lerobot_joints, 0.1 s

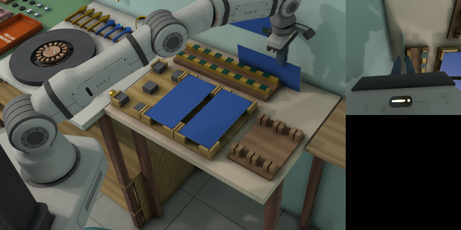R joints 51 69 33 2 72 -114, 561 -595 108, 9 -5 -99, -89 45 -10, 12. Torso joints 523. Base. Camera -527 -578 962, 67 23 -71, 22 -97 -11
{"j1.pos": 50.5, "j2.pos": 69.1, "j3.pos": 33.3, "j4.pos": 2.5, "j5.pos": 72.3, "j6.pos": -114.4, "grip.pos": 11, "t1.pos": 523.3, "forward.pos": 0.0, "left.pos": 0.0, "turn_left.pos": 0.0}

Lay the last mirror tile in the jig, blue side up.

{"j1.pos": 50.6, "j2.pos": 69.5, "j3.pos": 32.7, "j4.pos": 2.2, "j5.pos": 72.7, "j6.pos": -114.3, "grip.pos": 11, "t1.pos": 523.3, "forward.pos": 0.0, "left.pos": 0.0, "turn_left.pos": 0.0}
